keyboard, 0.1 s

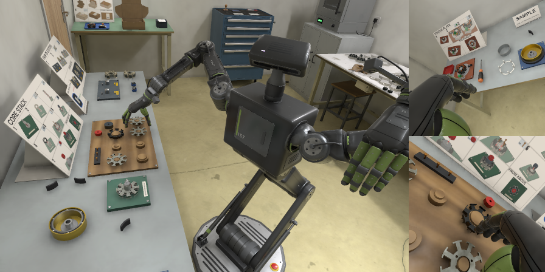R -265 713 1116, 0 100 -1, -98 0 -19, 91, tips 15 -7 124, 21 100 125, 4 100 125, -13 100 122, -28 97 106. L 338 336 411, 0 100 0, 76 0 65, 96, tips 15 12 123, 21 -106 124, 4 -106 125, -13 -107 122, -28 -104 102. Base. Camera 774, 4 56 83, 100 -7 0

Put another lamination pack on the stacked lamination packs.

R> f11 w1
